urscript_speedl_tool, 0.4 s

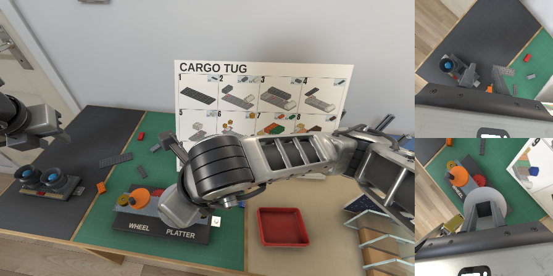R -54 365 162, -33 92 22, 57 0 82, 31. L -366 329 291, -15 91 39, 94 0 35, 37. Base. Camera 1263, 0 74 68, 100 0 0

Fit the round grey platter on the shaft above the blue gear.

speedl(in_tool([-0.004, 0.001, 0.007, -0.05, 0.00, 0.11]), a=5) # right
rq_move(207) # right
speedl(in_tool([0.000, 0.000, 0.000, 0.00, 0.00, 0.00]), a=5) # left
rq_move(169) # left
set_base([0.000, 0.000, 0.000])
